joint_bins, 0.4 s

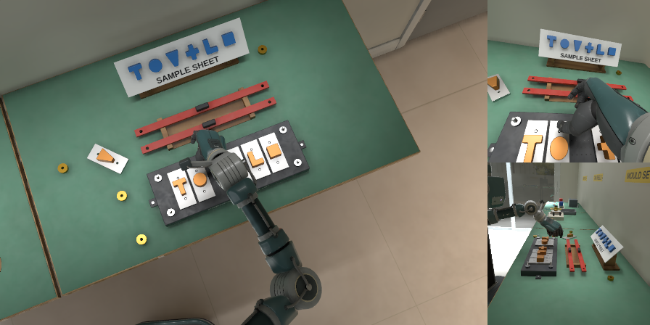R joints 51 49 -44 92 64 -60 39, 642 -182 100, 1 43 -90, 100 -1 0, 35, tips 15 13 124, 14 81 125, 6 44 73, -10 41 63, -22 40 56. Torso joints 660. Base. Camera 213 -291 1485, 27 -2 -96, -7 -100 0

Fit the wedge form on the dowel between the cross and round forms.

128 84 115 144 49 111 230 92 128 128 128 129 129 128 128 128 129 128 128 129 128 128 130 128 128 128 128
